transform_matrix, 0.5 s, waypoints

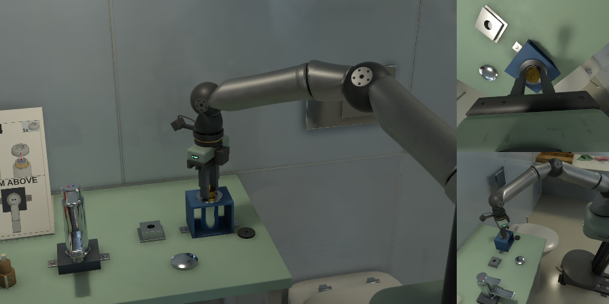R 597 394 104, 0 0 -100, 73 -69 0, 29. Camera -838 687 898, 88 -21 -43, -23 -97 0
matrix: 0.689 0.725 -0.005 0.597 0.725 -0.689 -0.001 0.394 -0.004 -0.003 -1.000 0.104; gripper: 0.029

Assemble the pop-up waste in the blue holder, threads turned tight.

matrix: 0.952 0.307 -0.004 0.597 0.307 -0.952 0.000 0.394 -0.004 -0.001 -1.000 0.104; gripper: 0.016
